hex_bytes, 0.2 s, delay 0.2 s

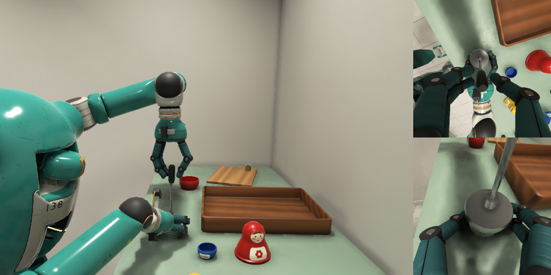R -102 381 759, 18 53 83, 98 -13 -13, 54, tips 0 -28 145, 12 48 147, -12 39 147. L -90 220 760, 4 100 0, 93 -4 -35, 26, tips 0 22 146, 12 -21 146, -12 -21 147. Base. Camera 404, 0 16 99, 100 -2 0

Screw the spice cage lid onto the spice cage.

800800800800800800AFF80080080080080080080080080080C7FD80282C8132EDCC1800800800800800800800800800800800800
